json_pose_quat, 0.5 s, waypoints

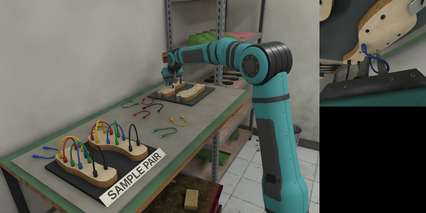R 805 -427 69, 51 -37 -78, 59 80 1, 21. Camera 47 670 490, 56 -73 -39, -81 -58 -6
{"arm": {"position": [0.805, -0.427, 0.069], "rotation": [0.318, 0.297, 0.895, -0.099], "gripper": 0.021}}

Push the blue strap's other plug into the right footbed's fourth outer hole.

{"arm": {"position": [0.812, -0.303, 0.077], "rotation": [0.130, 0.461, 0.875, -0.069], "gripper": 0.022}}
